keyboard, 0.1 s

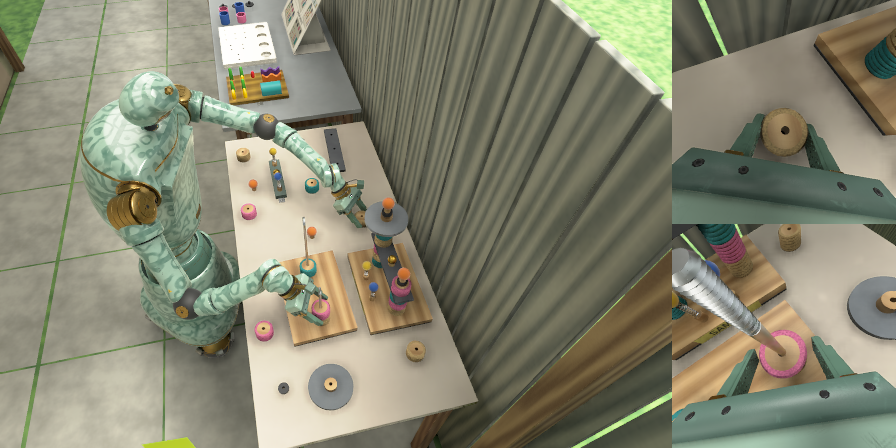R -45 1226 640, 63 77 -9, -16 1 -99, 74. L 97 1286 1039, 57 76 -31, -48 0 -88, 54. Base. Camera 1309, 0 79 62, 100 0 0

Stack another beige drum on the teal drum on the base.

R> a5 r6 w1 L> d1 r12 x12
